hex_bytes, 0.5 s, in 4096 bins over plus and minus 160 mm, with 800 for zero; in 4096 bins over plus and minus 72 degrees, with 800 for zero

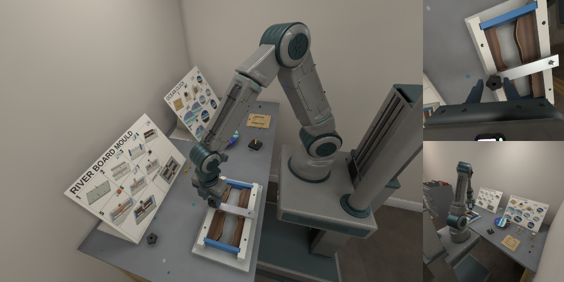R -55 611 372, 0 100 1, 85 1 -53, 45. Base. Camera 704, -6 66 75, 100 9 0

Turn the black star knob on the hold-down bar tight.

8048038018048021D1969800800800
